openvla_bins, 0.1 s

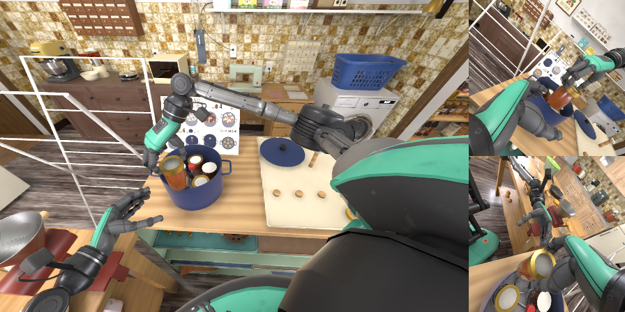R -190 21 464, -1 71 71, -76 46 -46, 61, tips 16 7 124, 24 84 125, 6 83 125, -10 43 56, -22 42 51. L -227 132 425, 76 -26 59, 62 54 -56, 90, tips 15 6 124, 21 -100 125, 4 -100 125, -13 -100 122, -28 -100 105. Base. Head -32 42. Camera 599, 1 -73 -68

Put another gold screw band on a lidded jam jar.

129 138 119 128 100 102 122 128 128 128 128 128 128 128 128 128 128 128 128 128 128 128 129 124 127 130 131 126 240 128 128 128 128 128 128 128 128 128 128 128 128 128 128 128 128 128 128 128 128
